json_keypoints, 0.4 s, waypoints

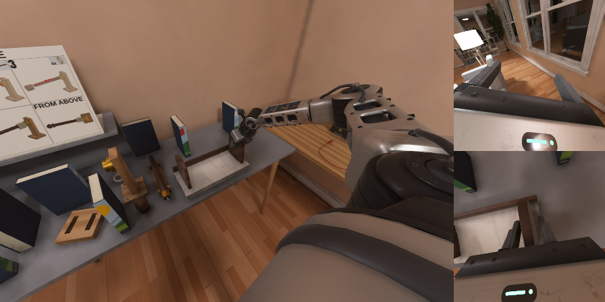R 538 -480 895, 51 -6 -86, -12 -99 0, 36. L 175 622 1144, 55 83 -7, 74 -52 -43, 110. Base. Head -40 40. Camera 105 -55 1355, 58 -50 -64, -65 -76 0
{"right": {"points": [476.1, -473.3, 998.0, 540.8, -452.8, 895.2, 534.3, -508.1, 895.1]}, "left": {"points": [108.8, 522.3, 1152.0, 222.6, 588.4, 1115.8, 126.7, 656.2, 1171.5]}, "base": [0.0, 0.0, 0.000], "head": [-0.705, 0.700]}

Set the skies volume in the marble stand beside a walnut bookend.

{"right": {"points": [477.4, -473.0, 997.5, 542.1, -452.6, 894.7, 535.6, -507.8, 894.7]}, "left": {"points": [108.7, 522.4, 1152.0, 222.6, 588.4, 1115.8, 126.7, 656.2, 1171.6]}, "base": [0.1, 0.1, 0.000]}
